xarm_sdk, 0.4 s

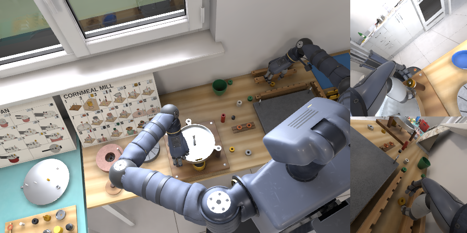R 544 -411 48, 0 0 -100, 26 97 0, 36, tips 15 22 124, 24 73 125, 7 72 125, -10 40 66, -22 39 59. L 398 222 121, 0 0 -100, 97 -25 0, 34, tips 15 -22 124, 23 -72 126, 7 -71 125, -10 -40 66, -21 -39 59. Base. Camera -47 341 1307, 46 -15 -88, -46 -88 -9
right.set_servo_cartesian([543.9, -411.1, 47.5, 179.8, -0.1, 165.2])
right.set_gripper_position(315)
right.move_thumb(15.1, 21.7, 124.1)
right.move_index(23.9, 72.5, 125.3)
right.move_middle(6.7, 72.0, 125.5)
right.move_ring(-9.6, 40.4, 65.9)
right.move_little(-21.6, 39.2, 59.3)
left.set_servo_cartesian([397.9, 222.1, 120.6, 180.0, -0.1, 75.3])
left.set_gripper_position(302)
left.move_thumb(15.4, -22.4, 124.2)
left.move_index(23.5, -71.6, 125.6)
left.move_middle(6.6, -71.3, 125.4)
left.move_ring(-10.0, -40.2, 66.2)
left.move_little(-21.0, -39.3, 59.4)
base.move(0.0, 0.0, 0.0)

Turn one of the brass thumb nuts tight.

right.set_servo_cartesian([543.7, -410.5, 47.6, 179.8, -0.1, 165.2])
right.set_gripper_position(318)
right.move_thumb(15.3, 21.4, 124.1)
right.move_index(23.8, 72.8, 125.6)
right.move_middle(6.7, 72.2, 125.5)
right.move_ring(-9.6, 40.4, 66.1)
right.move_little(-21.5, 39.2, 59.4)
left.set_servo_cartesian([397.2, 224.0, 120.4, 180.0, 0.2, 121.9])
left.set_gripper_position(303)
left.move_thumb(16.0, -22.0, 124.2)
left.move_index(24.3, -72.1, 125.6)
left.move_middle(6.1, -71.2, 125.4)
left.move_ring(-10.1, -40.2, 66.3)
left.move_little(-21.5, -39.3, 58.7)
base.move(0.1, 0.0, 0.0)
